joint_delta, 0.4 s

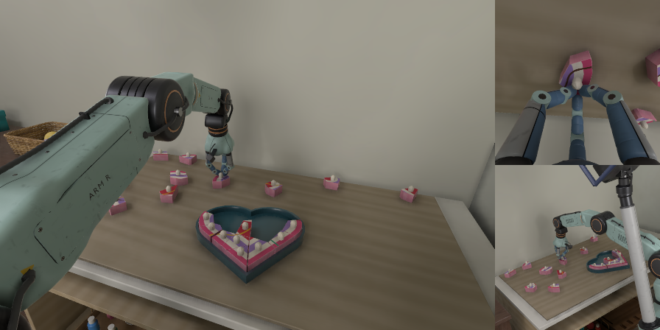R joints -6 55 39 -1 62 -61, 718 78 51, 23 3 -97, 38 91 12, 5, tips 0 -10 146, 10 5 147, -9 5 146. Torso joints 164. Base. Camera -73 -270 452, 87 28 -40, 32 -95 2

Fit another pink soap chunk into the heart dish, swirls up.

R500510465498644502515t500487501i507504500m493504500 B500500500
